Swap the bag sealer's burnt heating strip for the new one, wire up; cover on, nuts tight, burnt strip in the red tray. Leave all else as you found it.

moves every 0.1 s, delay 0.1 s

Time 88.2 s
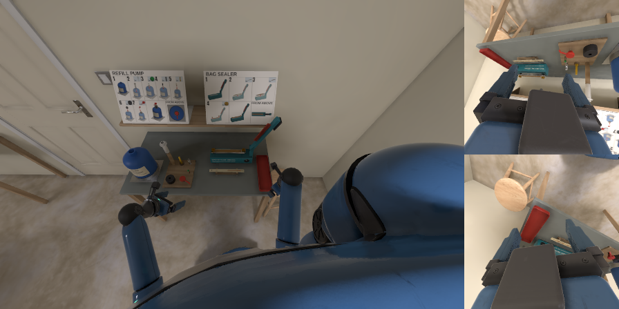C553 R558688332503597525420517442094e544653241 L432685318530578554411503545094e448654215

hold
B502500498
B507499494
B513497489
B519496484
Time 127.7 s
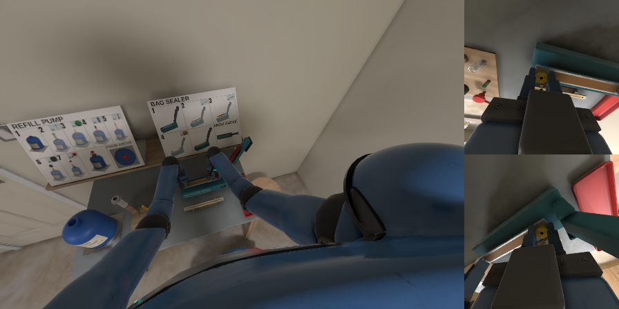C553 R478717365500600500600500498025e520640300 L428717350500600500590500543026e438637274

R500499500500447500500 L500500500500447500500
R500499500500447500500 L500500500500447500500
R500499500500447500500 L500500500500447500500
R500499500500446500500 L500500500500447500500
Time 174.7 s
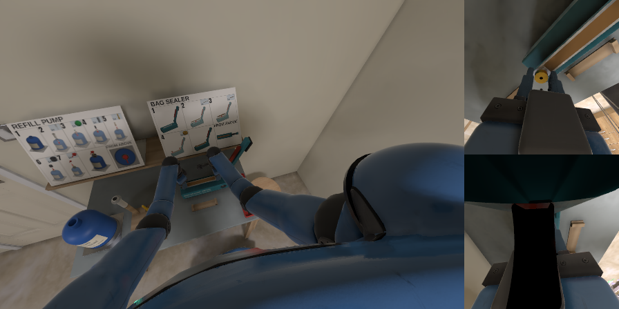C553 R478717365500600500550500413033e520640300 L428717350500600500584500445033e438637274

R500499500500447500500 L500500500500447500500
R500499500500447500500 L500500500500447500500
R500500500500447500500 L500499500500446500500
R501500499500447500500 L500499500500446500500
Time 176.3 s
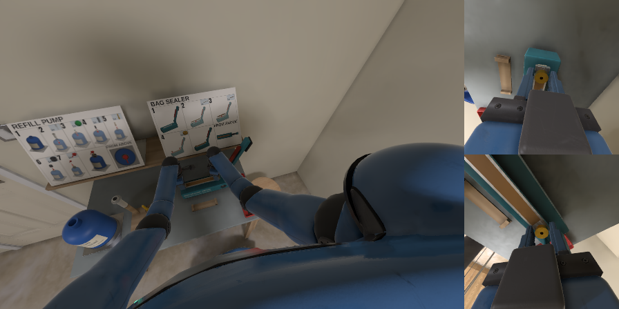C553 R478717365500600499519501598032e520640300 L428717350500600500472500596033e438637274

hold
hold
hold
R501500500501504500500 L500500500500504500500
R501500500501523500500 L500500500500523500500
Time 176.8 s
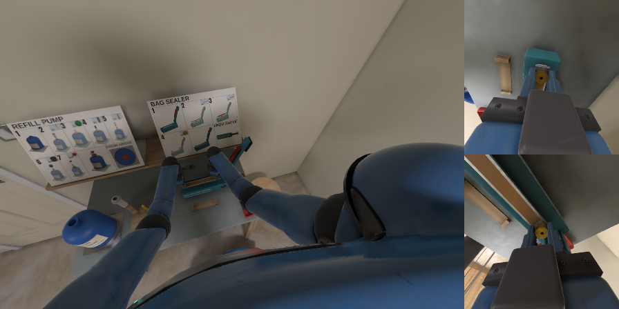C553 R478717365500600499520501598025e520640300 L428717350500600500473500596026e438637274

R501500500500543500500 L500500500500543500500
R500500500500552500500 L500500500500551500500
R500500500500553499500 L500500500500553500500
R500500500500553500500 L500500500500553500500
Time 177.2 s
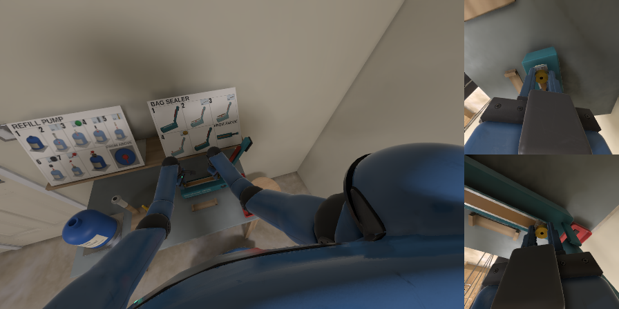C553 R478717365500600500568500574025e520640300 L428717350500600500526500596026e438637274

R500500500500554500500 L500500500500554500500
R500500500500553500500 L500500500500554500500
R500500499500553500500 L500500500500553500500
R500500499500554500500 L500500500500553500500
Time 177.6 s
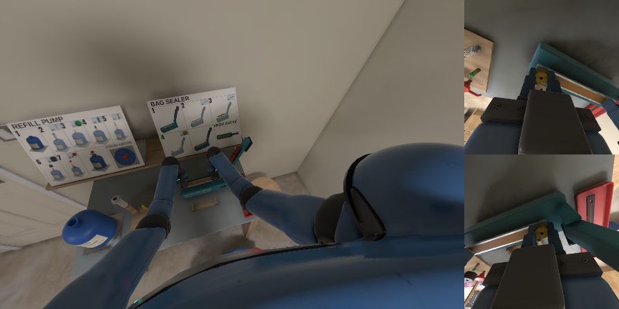C553 R478717366500600500600500491025e520640300 L428717350500600500593500537026e438637274

R500500499500553500500 L500500500500553500500
R500500500500553500500 L500500500500553500500
R500500500500554500500 L500500500500554500500
R500500500500553500500 L500500500500554500500
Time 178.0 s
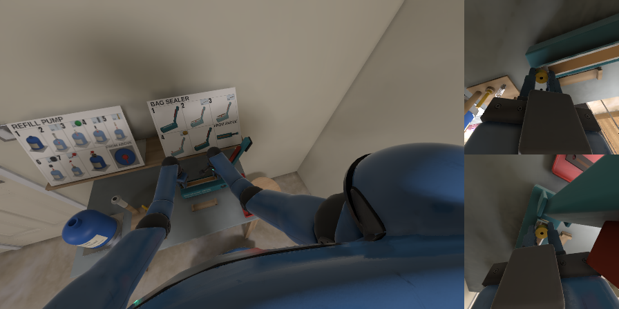C553 R478717365500600500569500427025e520640300 L428717350500600500594500467026e438636274

R499500500500549500514 L500500500500549500514
R499500500500531500508 L500500500500530500507
L500500500500511500500
L500500500
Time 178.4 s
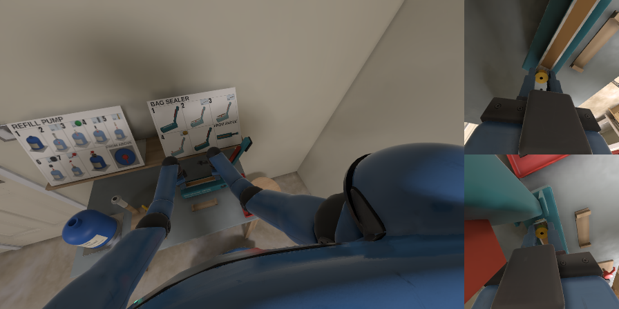C553 R478717365500600500508500400025e520640300 L428717350500600499553500415034e438636275

R500500500500500500500
hold
R500499500500496500500 L500500500500496500500
R500499500500477500500 L500499500500477500500
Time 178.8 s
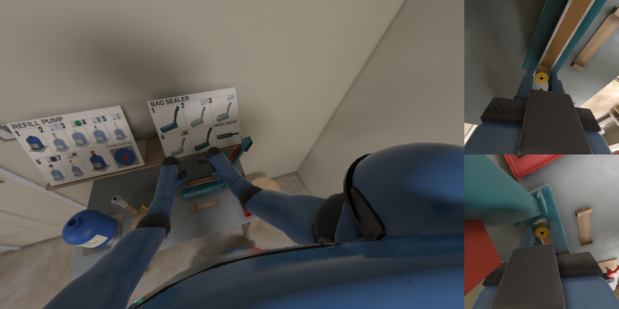C553 R478717365500600500507500400033e520640299 L428717350500600499551500414033e438636274

R500500499500457500500 L500499500500456500500
R500500499500449500500 L500500499500448500500
R500499500500447500500 L500500499500447500500
R500499500500446500500 L500500500500447500500
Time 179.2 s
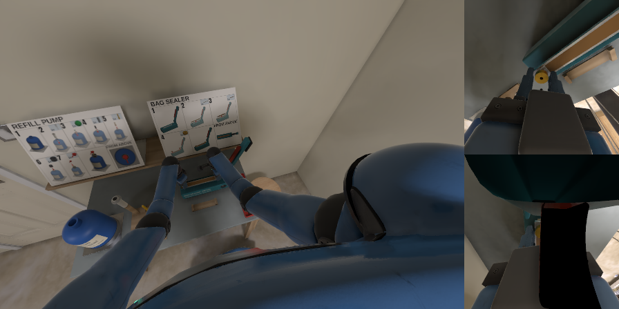C553 R478717365500600500558500419033e520640299 L428717350500600500589500454033e438636274

R500500500500447500500 L500500500500447500500
R501500500500447500500 L500499500500447500500
R501500500500446500500 L500499500500447500500
R500500499500447500500 L501500500500446500500
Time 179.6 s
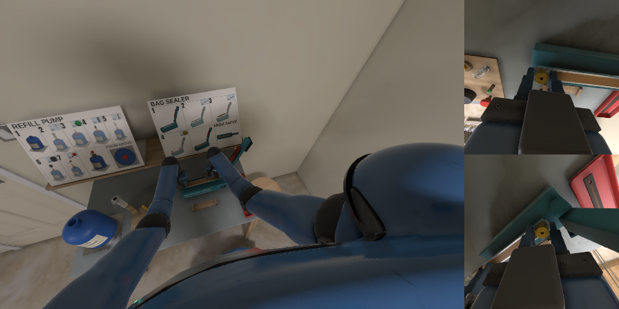C553 R478717365500600500599500487033e520640299 L428717350500600500594500534033e438636274

R500500500500447500500 L501500499500446500500
R500499500500447499500 L500500499500447500500
R500499500500447499500 L500500500500447500500
R500500500500446500500 L500499500500447500500
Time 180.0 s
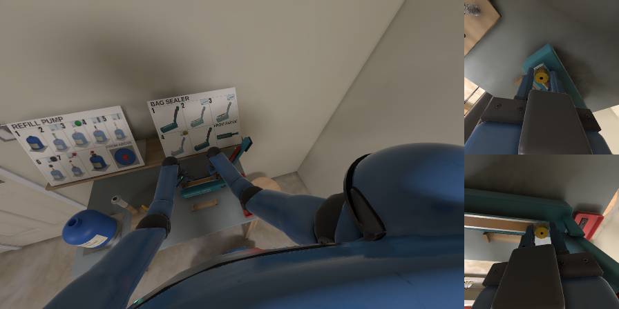C553 R478717365500600500570500572033e520640300 L428717350500600500530500596033e438637274

R500500500500450500500 L500499500500451500500
R500499499500470500500 L500500500500469500500
R500499499500490500500
hold
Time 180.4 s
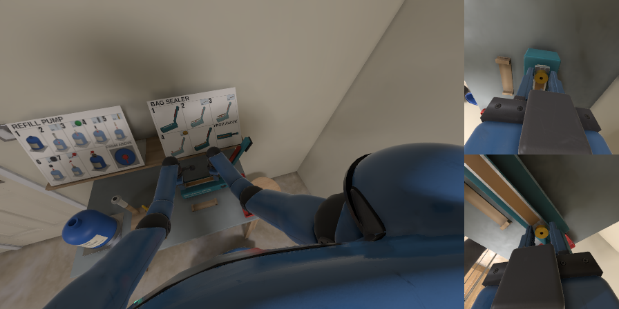C553 R478717365500600500519500598033e520640300 L428717350500600500472500596033e438636274

R500500500500500500483 L500500499500500500483
hold
hold
hold
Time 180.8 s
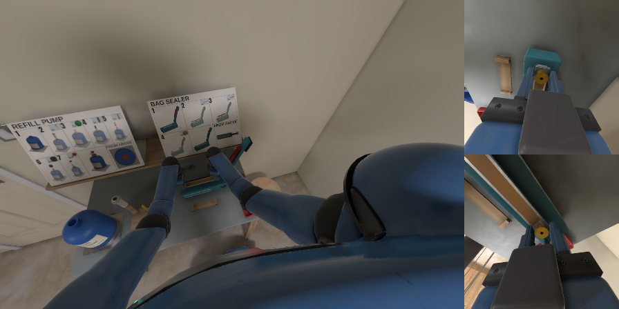C553 R478717365500600500519500598027e520640300 L428717350500600500472500596026e438637274

hold
hold
R500500500500504500500 L500499500500504500500
R500500500500523500500 L500499500500523500500
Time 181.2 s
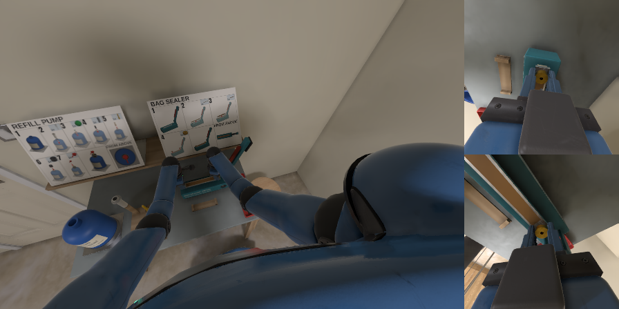C553 R478717365500600500519500598026e520640300 L428717350500600500473500596025e438637274

R500500500500543500500 L500499500500543500500
R500500500500552500500 L500499500500552500500
R500500500500553500500 L500499500500553500500
R500500500500553500500 L500499500500553500500
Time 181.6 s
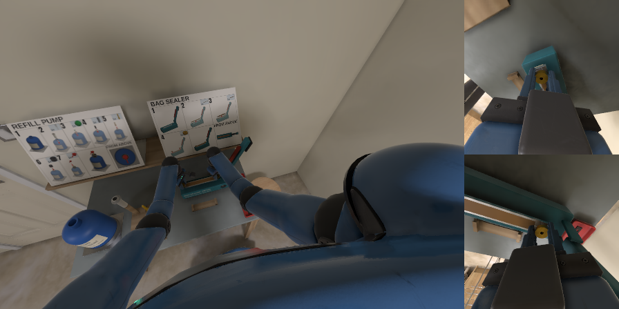C553 R478717365500600500575500566026e520640300 L428717350500600500536500593025e438636274

R500500500500553500500 L500499500500554500500
R500500500500553500500 L500499500500554500500
R500500500500554500500 L500499500500553500500
R500500500500554500500 L500499500500553500500
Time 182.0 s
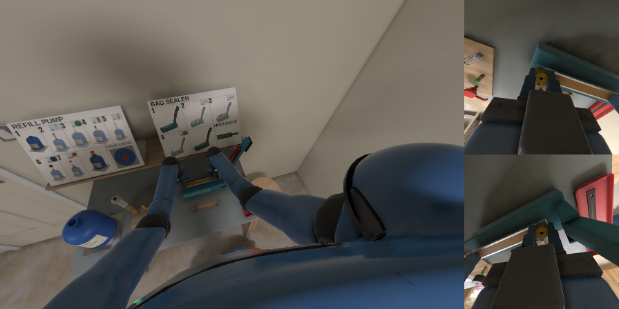C553 R478717365500600500600500491026e520640300 L428717350500600500593500537025e438636274

R500500500500553500500 L500499499500553500500
R500500500500553500500 L500499499500553500500
R500500500500553500500 L500499499500553500500
R500500500500553500500 L500499500500554500500
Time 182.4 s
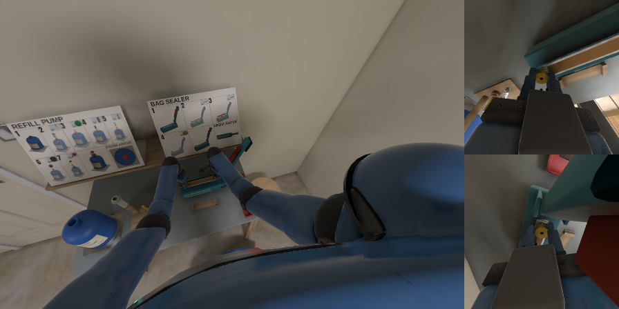C553 R478717365500600500561500421026e520640299 L428717350500600500590500457025e438636274

R500500500500550500514 L500499500500550500515
R500500500500531500507 L500499500500531500508
R500500500500510500500
hold
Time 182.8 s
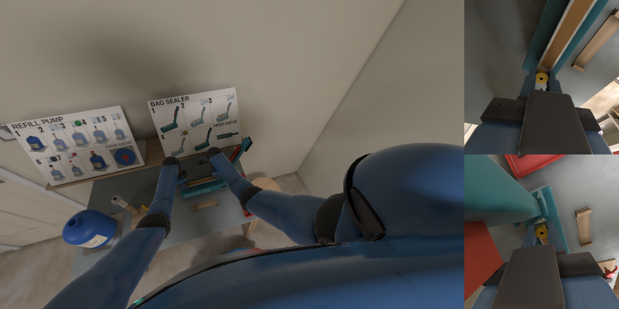C553 R478717365500600500507500400027e520640299 L428717350500600500552500414031e438636274

hold
L500500499
hold
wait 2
R500499500500478500500 L500500500500477500500
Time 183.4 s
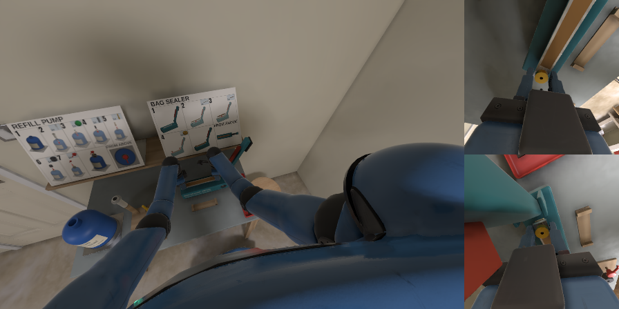C553 R478717365500600500508500400033e520640300 L428717350500600500552500415033e438637274

R500499500500455500500 L500500500500455500500
R500500500500447500500 L500500500500448500500
R500500499500446500500 L500500500500447500500
R500499499500447500500 L500499500500446500500
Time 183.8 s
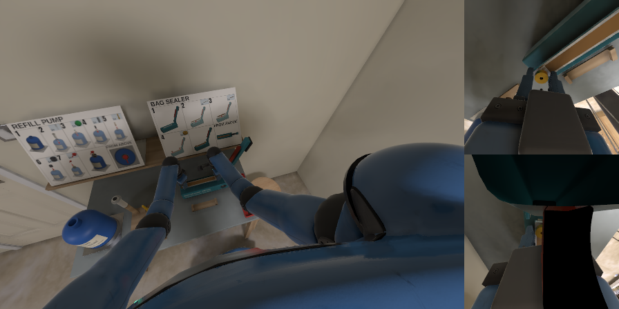C553 R478717365500600500558500419033e520640300 L428717350500600500589500454033e438636274

R500500500500447500500 L500499500500446500500
R500500500500447500500 L500500499500447500500
R500499500500447500500 L500500499500447500500
R500499500500447500500 L500499500500447500500
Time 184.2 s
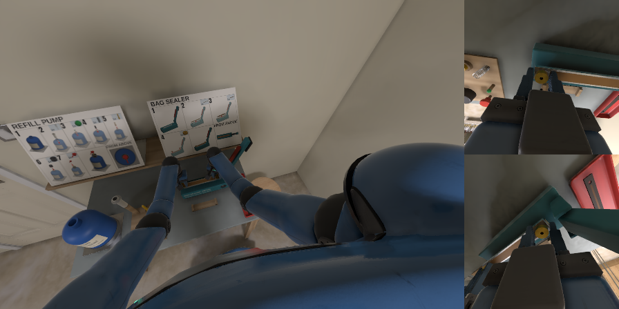C553 R478717365500600500599500487033e520640300 L428717350500600500594500534033e438636274

R500500500500446500500 L500499500500447500500
R500500500500446500500 L500500500500447500500
R500500500500447500500 L500500500500446500500
R500500499500447500500 L500500500501446500500
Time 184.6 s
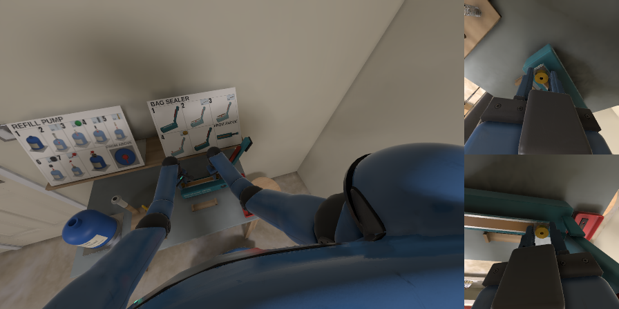C553 R478717365500600500577500564033e520640300 L428717350500600500540500592033e438636274

R500499499500450500500 L500499500501451500500
R500499500500469500500 L501500499500470500500
L501500499500490500500
hold
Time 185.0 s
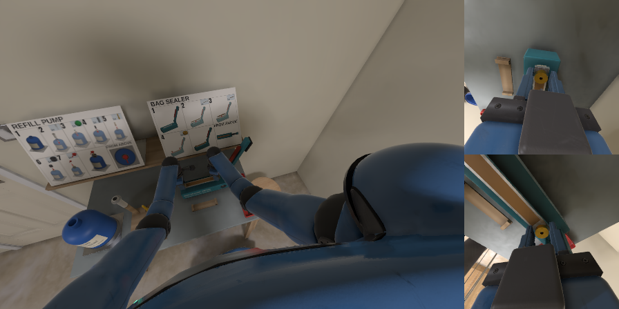C553 R478717365500600499519501598033e520640300 L428717350500600500473500596033e438637274

R500500500501500500483 L500500500500500500483
hold
R500500499500500500500 L500499500
hold
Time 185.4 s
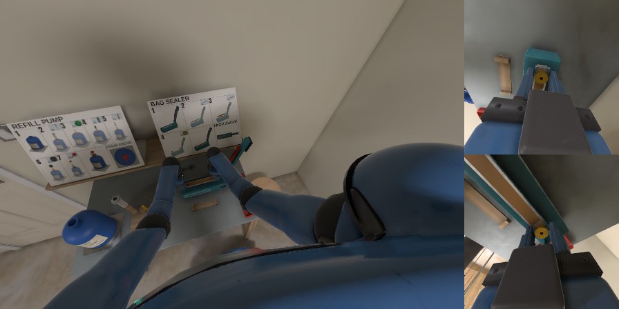C553 R478717365500600500519500598033e520640300 L428717350500600500472500596033e438637274

hold
hold
R500499500500504500500 L500500500500504500500
R500499500500523500500 L500500500500523500500
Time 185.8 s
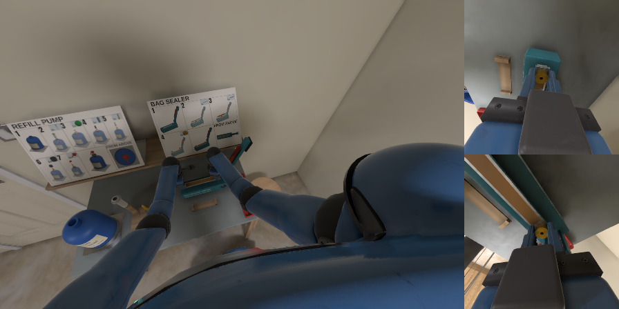C553 R478717365500600500519500598025e520640300 L428717350500600500473500596026e438637274

R500499500500543500500 L500500500500543500500
R500499500500552500500 L500500500500551500500
R500499500500553500500 L500500500500553500500
R500499500500553500500 L500500500500554500500
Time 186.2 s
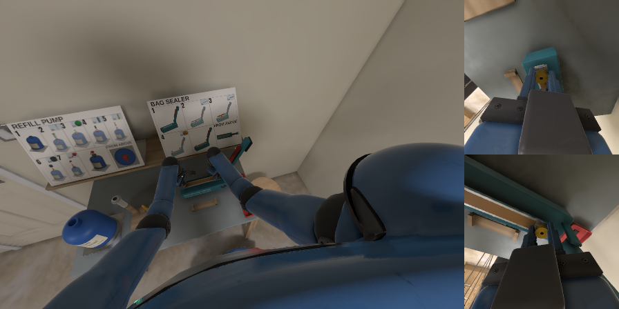C553 R478717365500600500567500574025e520640300 L428717350500600500526500596026e438637274

R500499500500553500500 L500500500500553500500
R500499500500554500500 L500500500500553500500
R500499500500554500500 L500500500500553500500
R500499500500553500500 L500500500500554500500
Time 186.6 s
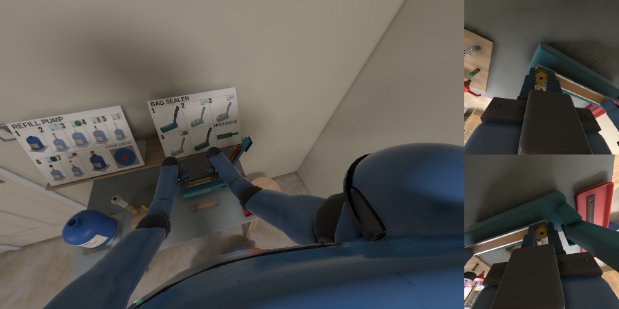C553 R478717365500600500600500501025e520640300 L428717350500600500589500546026e438637274

R500499500500553500500 L500500500500554500500
R500499500500553500500 L500500500500553500500
R500499500500553500500 L500500500500553500500
R500499500500554500500 L500500500500553500500
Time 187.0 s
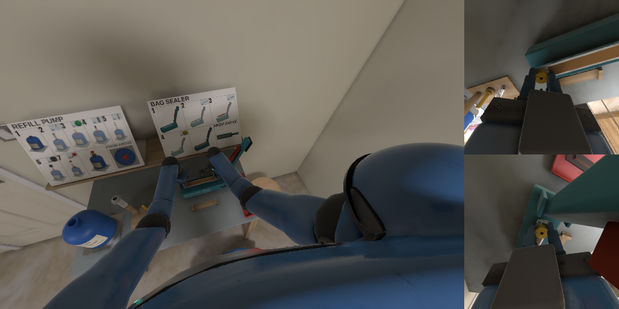C553 R478717365500600500569500427025e520640300 L428717350500600500594500466026e438636274

R500499500500550500514 L500500500500550500515
R499499500500530500508 L500500500500531500507
R499499500500510500500
hold
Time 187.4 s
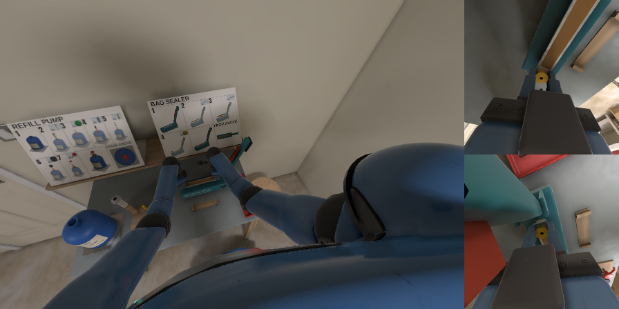C553 R478717365500600500509500400026e520640300 L428717350500600500553500415026e438636275

R501500499500496500500 L500499500500496500500
R501500499500477500500 L500499500500477500500
R500500499500457500500 L500500499500457500500
R500500500500448500500 L500500499500449500500
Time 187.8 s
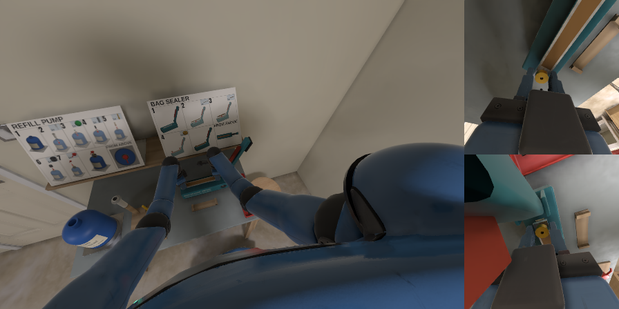C553 R478717365500600500522500403033e520640299 L428717350500600500564500423033e438636275

R500500500500447500500 L500500500500447500500
R500500500500447500500 L500500500500446500500
R500500500500447500500 L500499500500447500500
R500500500500447500500 L500499500500447500500
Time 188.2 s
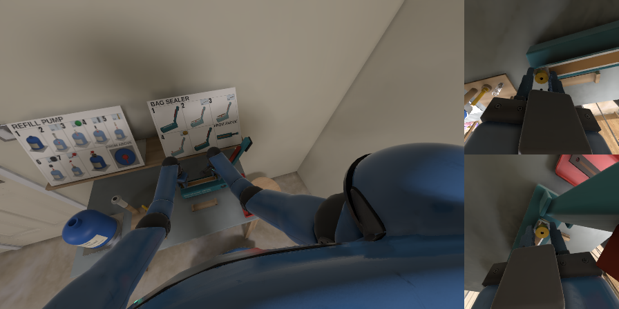C553 R478717365500600500586500449033e520640300 L428718350500600500600500494033e438636274

R500499500500446500500 L500500499500446500500
R500499499500446500500 L500500499500447500500
R501500499500447500500 L500500500500447500500
R501500500500447500500 L500499500500446500500
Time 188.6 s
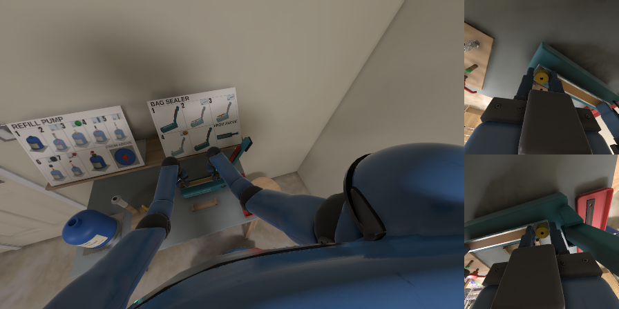C553 R478717365500600500596500528033e520640300 L428717350500600500573500568033e438637274

R500500500500447500500 L501499500500447500500
R500500500500447500500 L501500500500447500500
R500499500500450500500 L500500500500450500500
R500499500500469500500 L500500500500469500500
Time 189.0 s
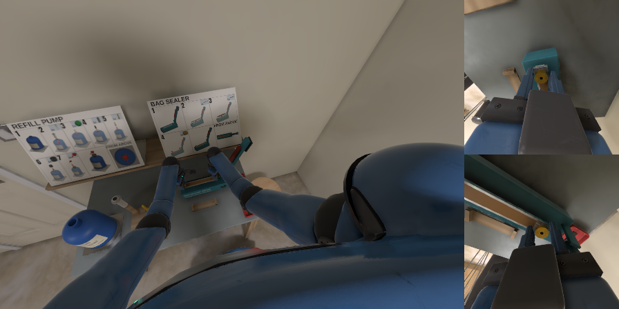C553 R478718365500600500545501589033e520640300 L428717350500600500499500600033e438636274

hold
hold
R500500500501500500483 L500499499500500500483
hold
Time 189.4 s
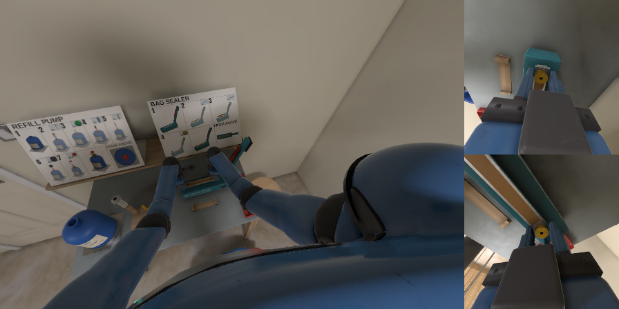C553 R478717365500600499519501598033e520640300 L428718350500600500472500596033e438636274

hold
L500500500
hold
hold
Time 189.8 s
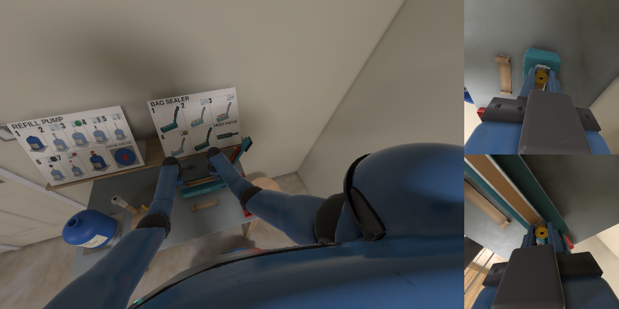C553 R478718365500600500519500598026e520640300 L428717350500600500472500596026e438636274

R500499500500504500500 L500500500500504500500
R500499500500523500500 L500500500500523500500
R500499500500543500500 L500500500500543500500
R500499500500552500500 L500500500500552500500
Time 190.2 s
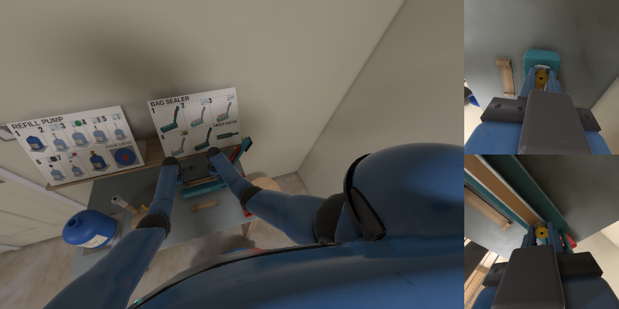C553 R478717365500600500534500594026e520640300 L428717350500600500487500599025e438636274

R500499500500553500500 L500500500500553500500
R500499500500553500500 L500500500500553500500
R500499500500553500500 L500500500500554500500
R500499500500554500500 L500500500500554500500
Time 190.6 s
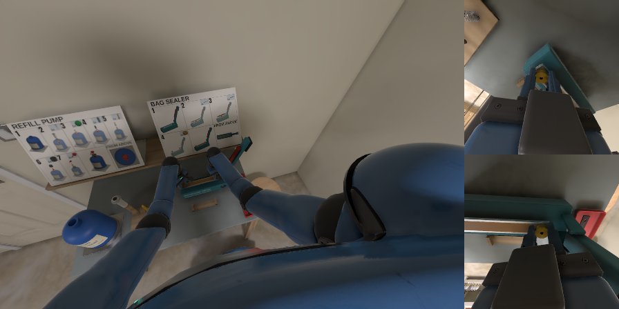C553 R478718365500600500591500541026e520640300 L428717350500600500563500578025e438636274

R500499500500554500500 L500500500500553500500
R500499500500553500500 L500500500500553500500
R500499500500553500500 L500500500500553500500
R500499500500553500500 L500500500500553500500
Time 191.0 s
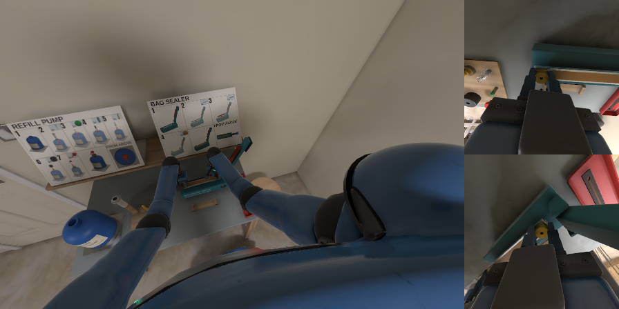C553 R478718365500600500588500452026e520640300 L428717350500600500600500497025e438636274

R500499500500554500500 L500500500500554500500
R500499500500554500500 L500500500500554500500
R500499500500549500514 L500500500500549500514
R500499500500530500507 L500500500500530500508
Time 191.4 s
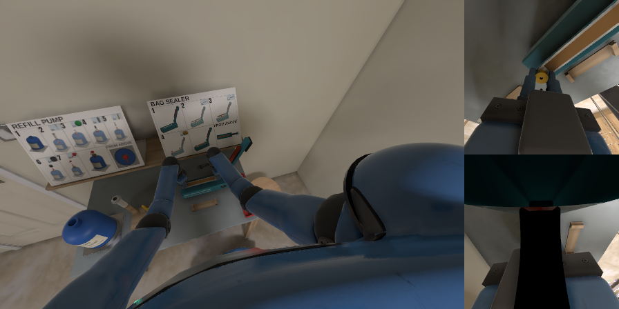C553 R478718365500600500525500403026e520640300 L428717350500600500566500425025e438636274

R500499500500510500500 L500500500500511500500
R500499500500502500500
hold
hold
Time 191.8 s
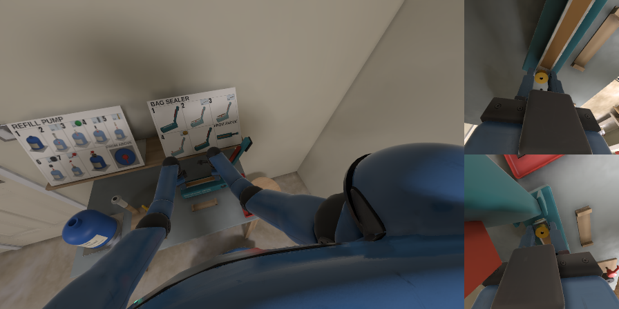C553 R478717365500600500507500400033e520640300 L428718350500600500551500414038e438636275

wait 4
R500500499
hold
hold
hold
R500499500500477500500 L500500499500477500500
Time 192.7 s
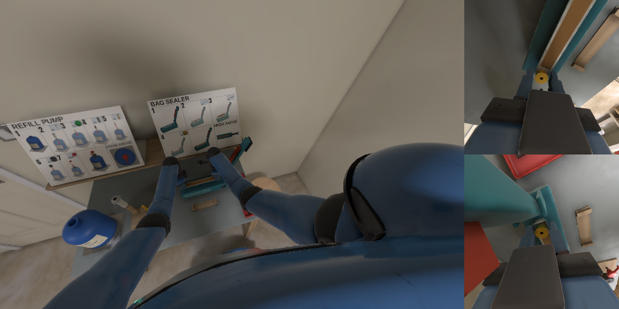C553 R478718365500600500507500400033e520640300 L428718350500600500551500414033e438636274

R500499500500454500500 L500500499500454500500
R500500500500447500500 L500499500500447500500
R500500499500447500500 L500499500500447500500
R500500500500447500500 L500500500500447500500
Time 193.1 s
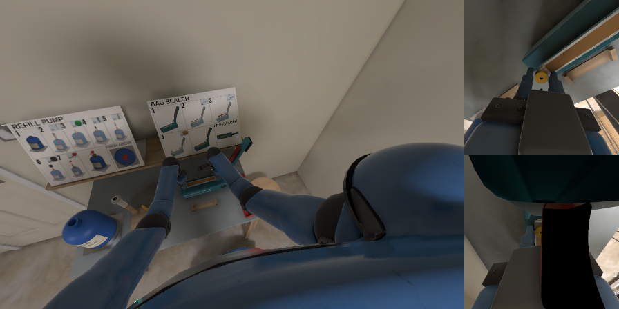C553 R478717365500600500558500419033e520640300 L428718350500600500589500454033e438636274

R500500500500447500500 L500500500500447500500
R501499500500447500500 L500499500500447500500
R501499499500446500500 L500499500500446500500
R500500499500446500500 L500500499500446500500
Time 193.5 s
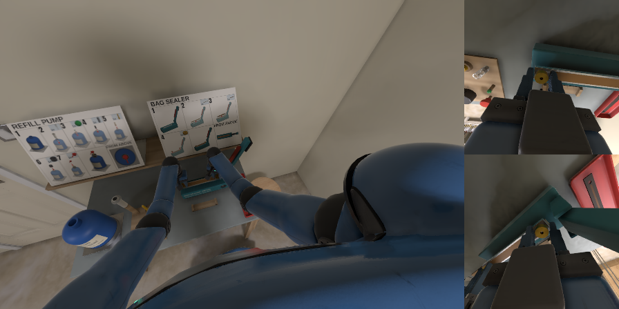C553 R478717365500600500600500498033e520640299 L428717350500600500590500543033e438636274

R500500500500447500500 L500500499500447500500
R500500500500447500500 L500500500500447500500
R500500500500447500500 L500500500500447500500
R500499500500447500500 L500499500500447500500
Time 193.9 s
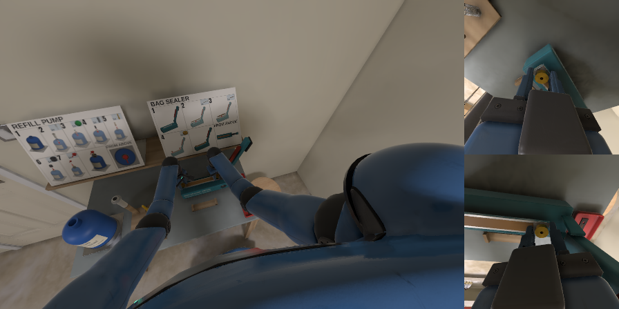C553 R478718365500600500570500572033e520640299 L428718350500600500530500596033e438636275

R500499500500450500500 L501499500500450500500
R500500500500469500500 L501500500501469500500
L500500500
L500500499500499500500
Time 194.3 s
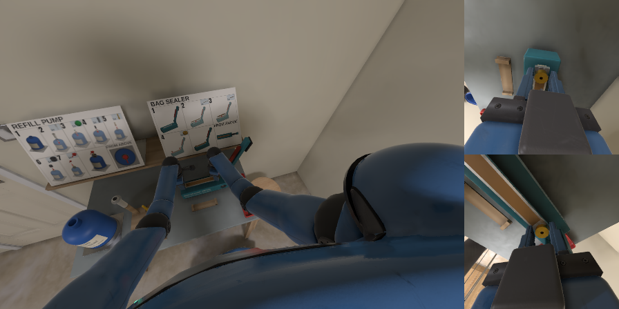C553 R478718365500600500520500598033e520640299 L428718350500600500473500596033e438637274

R500499499500500500483 L500500499500500500483
L500500500
R500500500
L500499500
hold
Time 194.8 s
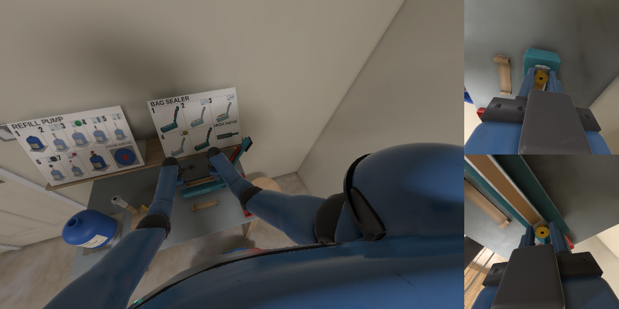C553 R478717365500600500519500598027e520640300 L428718350500600500472500596027e438637274

hold
R500500499500504500500 L500499500500504500500
R500500499500523500500 L500499500500523500500
R500500499500543500500 L500499500500543500500
